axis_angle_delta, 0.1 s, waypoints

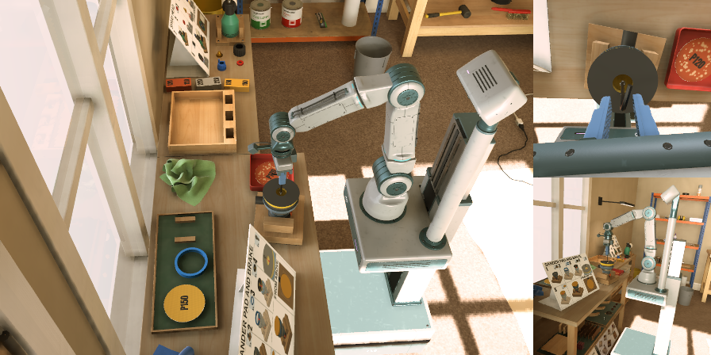R 427 5 249, -4 -1 -100, 12 -99 0, 26. Base. Camera 578 1077 1530, -6 -64 -77, -100 7 2

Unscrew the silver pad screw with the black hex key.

position: -0.1 0.0 0.0; rotation: -0.03 0.00 -1.00 17.0
